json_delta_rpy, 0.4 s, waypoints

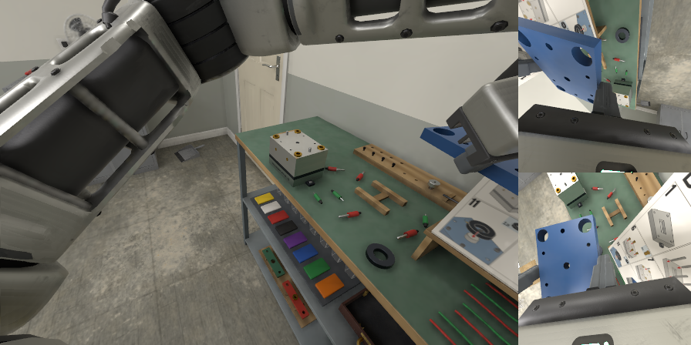R 476 -221 314, 37 37 -85, 59 -80 -9, 0. L 400 -103 312, 59 0 -81, -38 88 -27, 0. Base. Head 24 36. Camera 120 35 444, 73 33 -59, 41 -91 0

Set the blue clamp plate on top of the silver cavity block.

{"right": {"position": {"x": -2.9, "y": 4.7, "z": 2.5}, "rotation": {"roll": 0.8, "pitch": 0.1, "yaw": 0.7}}, "left": {"position": {"x": 1.2, "y": -2.4, "z": 2.2}, "rotation": {"roll": -0.8, "pitch": -0.7, "yaw": -0.3}, "grip": 0.05}, "base": {"forward": 13.5, "left": 0.1, "turn_left": 2.5}}
